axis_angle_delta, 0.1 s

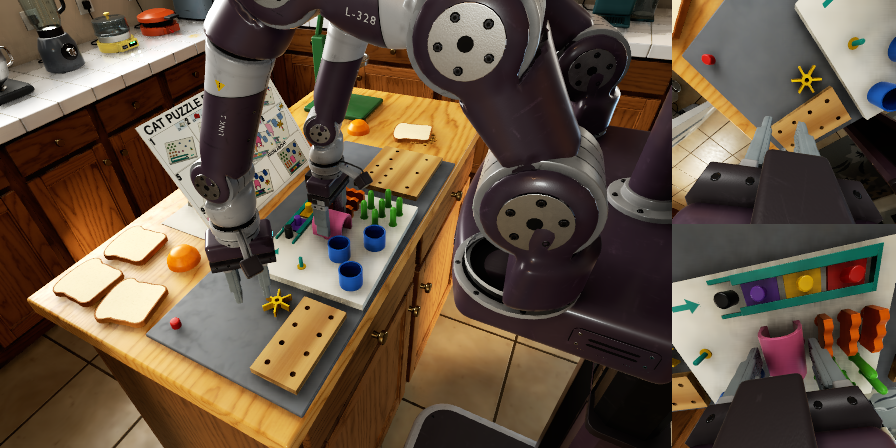R 446 -54 59, 0 -1 -100, 4 -100 1, 67. L 431 229 124, 1 0 -100, -75 -66 -1, 34. Base. Camera 56 564 640, 41 -66 -63, -87 -48 -6

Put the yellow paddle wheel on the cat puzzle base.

right position: -0.2 -0.5 3.5; rotation: -0.30 0.95 0.09 0.1
left position: 0.7 -2.8 -1.9; rotation: -0.01 0.01 1.00 6.0; gripper: 5.4
